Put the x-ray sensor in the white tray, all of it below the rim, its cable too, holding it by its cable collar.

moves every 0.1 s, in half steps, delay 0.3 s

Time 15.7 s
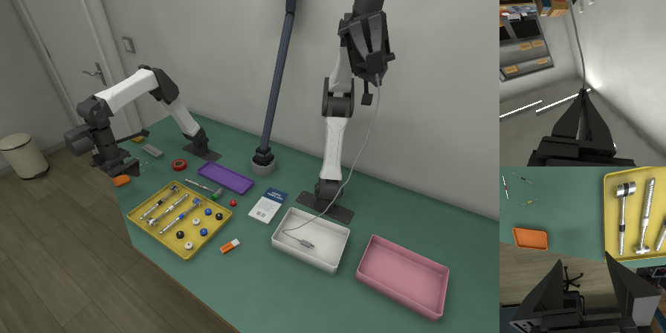C539 R388651430500600500581500441075 L554549360483502402592463483004

L518522504509486509500
L507510503
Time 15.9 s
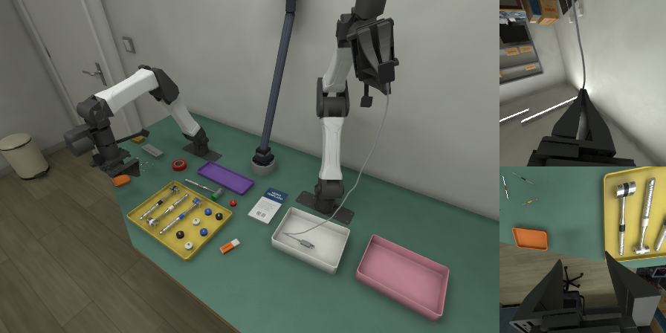C539 R388651430500600500581500441075 L559553360493508401594468491004

hold
hold
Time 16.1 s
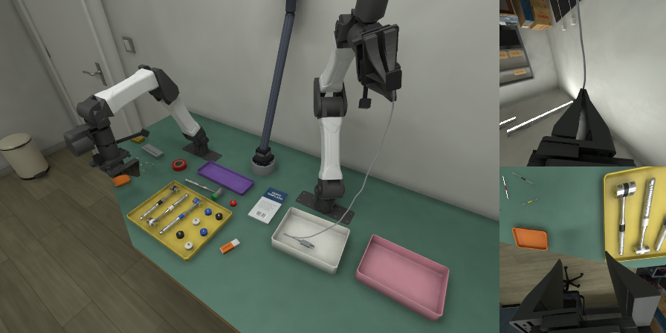C539 R388651430500600500581500441075 L562556361500512401596471496004

hold
hold
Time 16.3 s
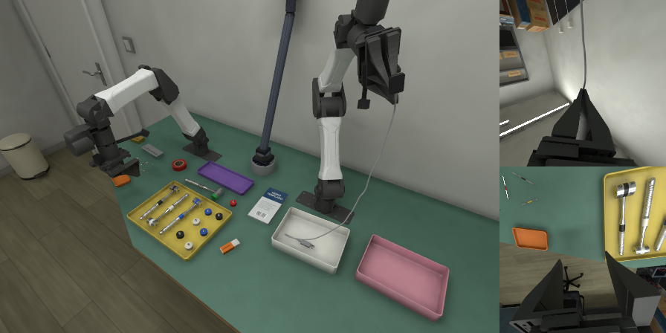C539 R388651430500600500581500441075 L562556361501513401596472497004

hold
hold
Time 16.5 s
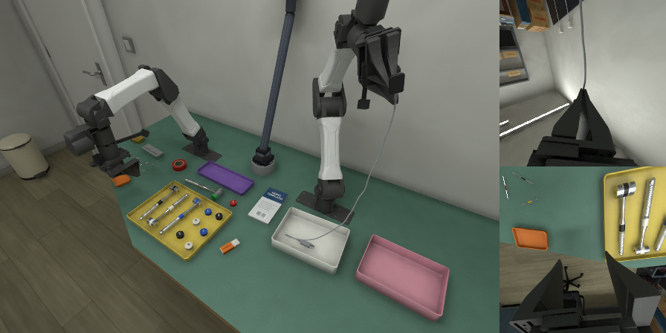C539 R388651430500600500581500441075 L562556361501513401596472497004

L512508504503490508500
L525512504506480515500
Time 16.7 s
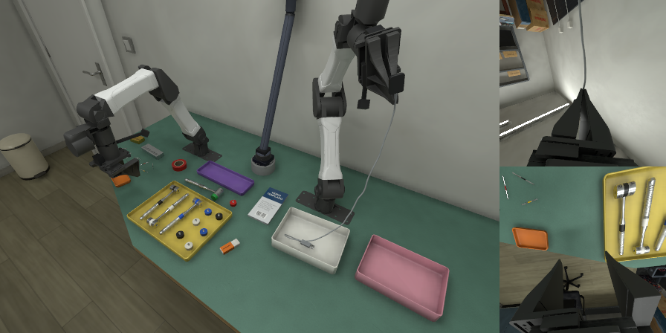C539 R388651430500600500581500441075 L562556361501513401596472497004

L535518507506472523500
L537524511509468526500
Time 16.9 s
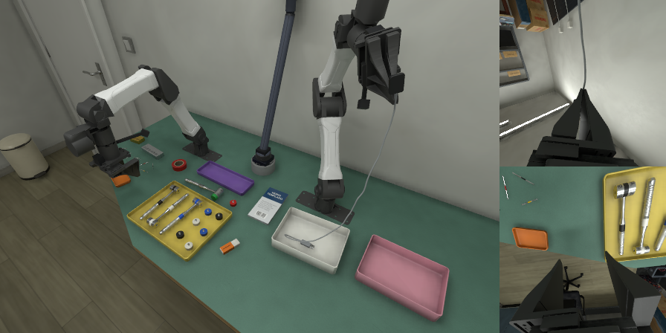C539 R388651430500600500581500441075 L562556361501513401596472497004

L529536514511470529500
L514546517513478532500
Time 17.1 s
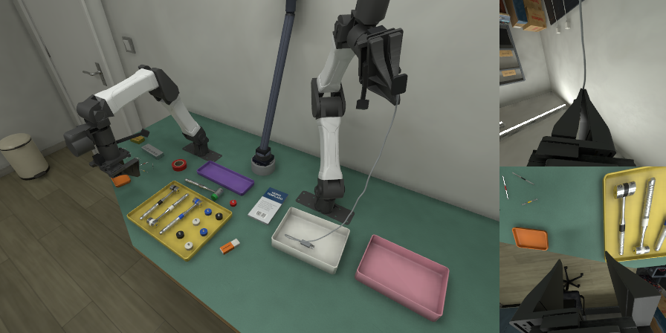C539 R388651430500600500581500441075 L565557361508515401597478504004

L485558520518494532500
L459566525520508532500
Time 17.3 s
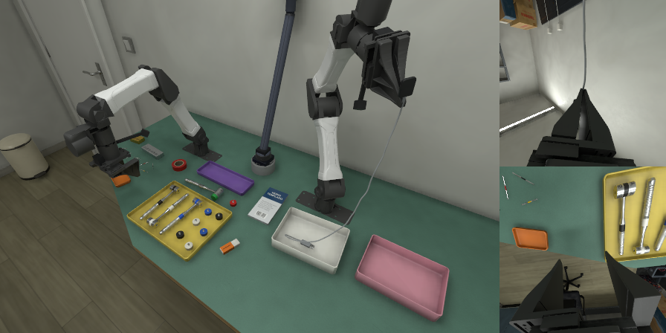C539 R388651430500600500581500441075 L569560362517518403598486514004

L438564527522520531500
L431556527520522532500
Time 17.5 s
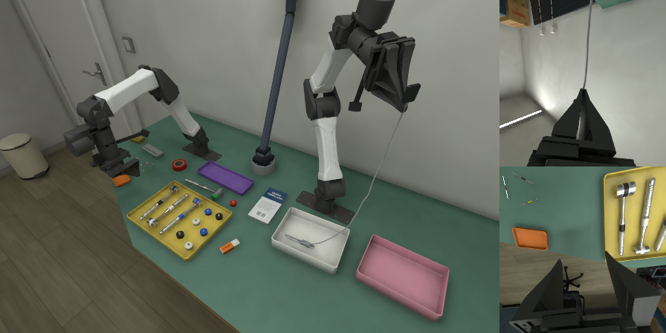C539 R388651430500600500581500441075 L570564364521524405598495520004

L430550525520522535500
L436548524518518536500
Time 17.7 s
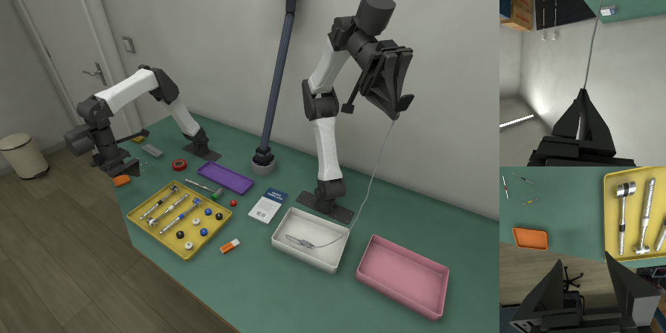C539 R388651430500600500581500441075 L565570366514532406599504516004

L442544522520514535500
L442544522521512537500
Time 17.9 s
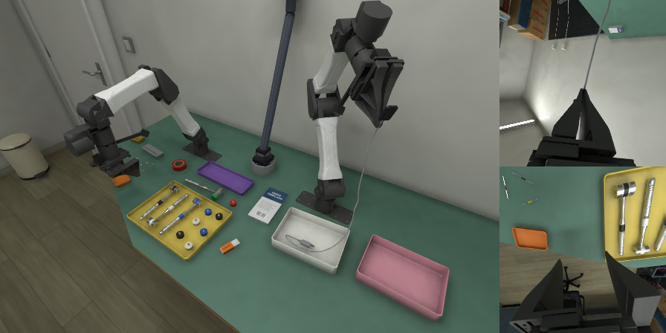C539 R388651430500600500581500441075 L556576369499541409598516507004

L443546521525508536500
L447550518527506535500
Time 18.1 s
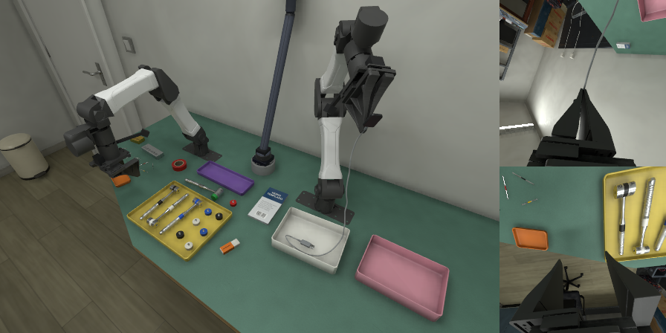C539 R388651430500600500581500441075 L552579370492544410597524504004

L455546512525502529500
L466536507522498524500
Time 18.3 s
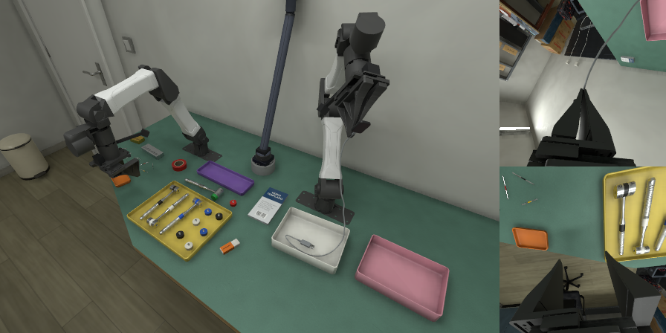C539 R388651430500600500581500441075 L547583372484548414594535502004

L480522502
L492508499506498505500
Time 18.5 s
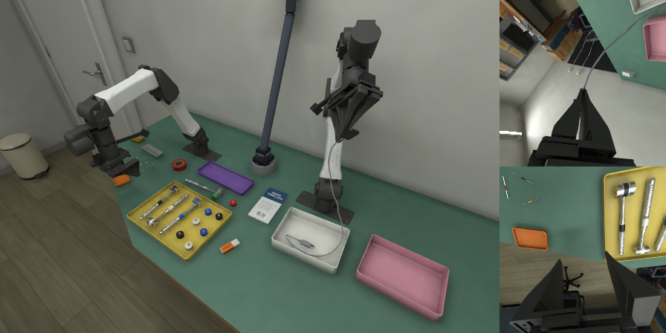C539 R388651430500600500581500441075 L541589374475555420589546504004

hold
hold
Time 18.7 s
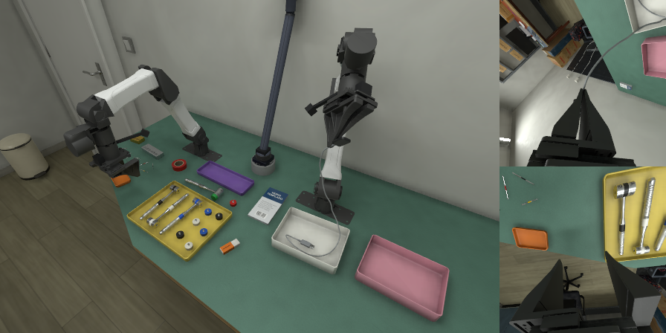C539 R388651430500600500581500441075 L539591374473557423586550507004

L500500500
hold
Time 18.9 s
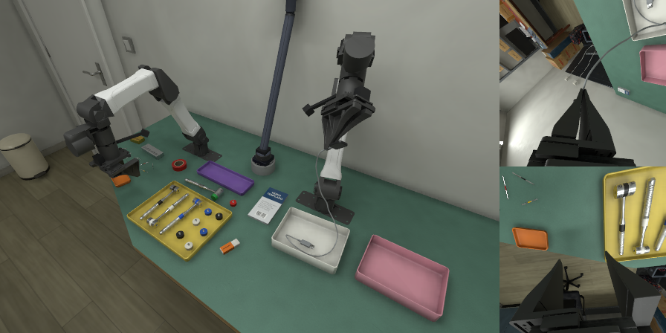C539 R388651430500600500581500441075 L538591374472558423586551508004

hold
hold
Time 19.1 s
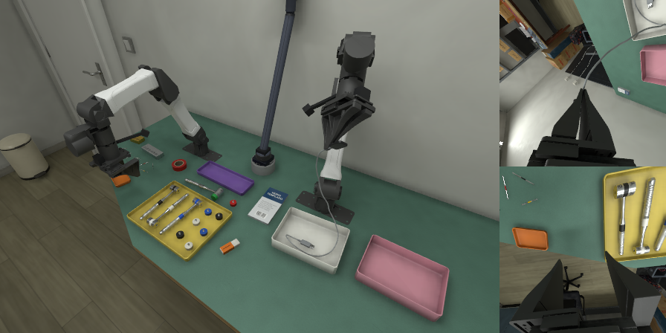C539 R388651430500600500581500441075 L538591374472558424586551508004

L485526486512498504500
L470554468523498505500
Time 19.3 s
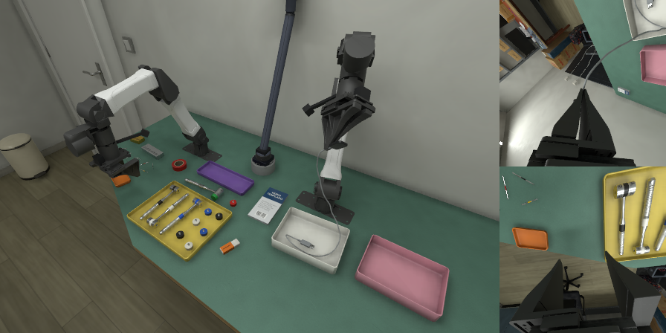C539 R388651430500600500581500441075 L538591374472558424586551508004

L456580452533494506500
L453590445538492505500
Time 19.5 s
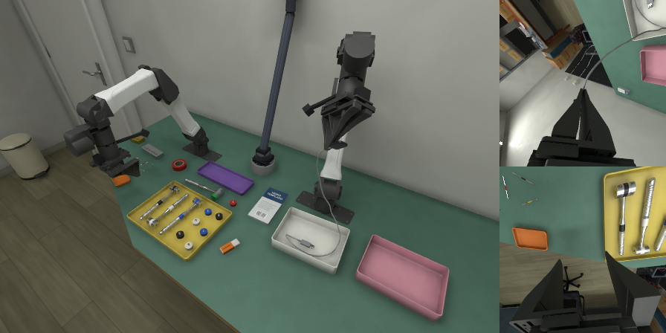C539 R388651430500600500581500441075 L538592374472558424586551508004

L456598441540488504500
L462598443540484501500
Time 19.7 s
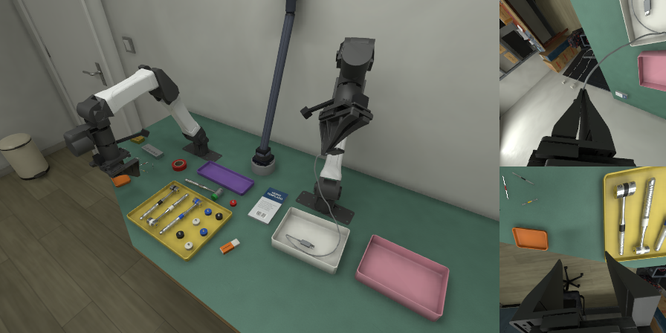C539 R388651430500600500581500441075 L534600370472567431585551515004

L471600449542480497500
L484602457541482493500
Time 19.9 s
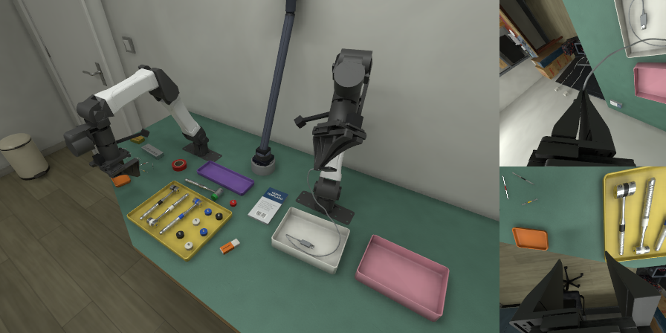C539 R388651430500600500581500441075 L531607366473573437584550522004

L507606475537488486500
L528612495535498480500
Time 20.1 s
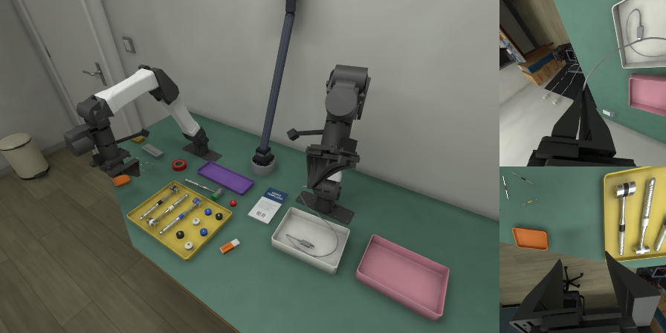C539 R388651430500600500581500441075 L527616360476581446582546533004

L547604521531508478500
L557594538528518478500
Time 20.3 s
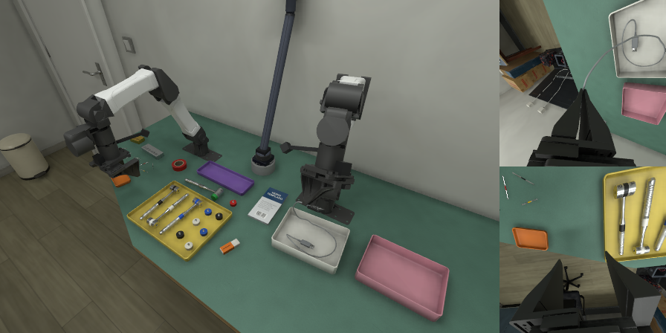C539 R388651430500600500581500441075 L526625357481588456582539543004

L554574545523522481500
L546558541518520487500
